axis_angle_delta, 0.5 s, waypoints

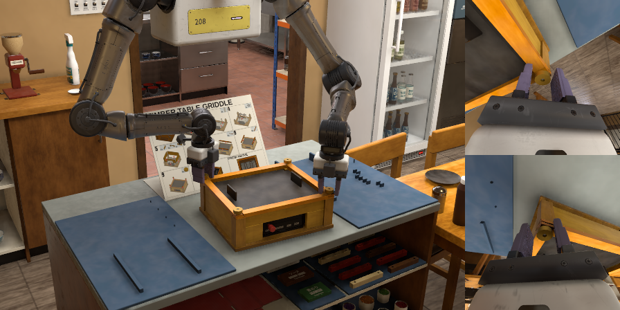R 162 -105 128, 0 0 -100, -43 90 0, 38. L 432 166 130, 0 0 -100, 73 68 0, 36. Base. Camera 1552 -826 846, -79 47 -38, 51 86 0

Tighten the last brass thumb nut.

right position: 0.0 0.2 0.1; rotation: 0.00 0.00 1.00 58.5; gripper: 3.6
left position: 0.0 0.0 -0.1; rotation: 0.00 0.00 1.00 63.9
